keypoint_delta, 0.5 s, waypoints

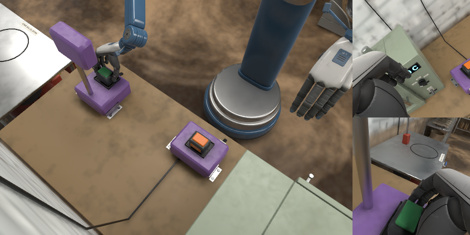R -330 1131 874, -19 93 -31, -85 0 53, 78, tips 22 19 177, 30 120 178, 6 117 177, -18 114 172, -39 115 155. L 427 764 522, 0 100 0, 62 0 78, 136, tips 21 16 175, 30 -148 177, 6 -149 178, -18 -150 173, -40 -147 146. Camera 1265, 1 87 49, 100 -1 0

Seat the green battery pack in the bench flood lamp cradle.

R501501499519500487479499515t499486500i500512500m500513500r500513500l500514499 L500499500500501500500500500
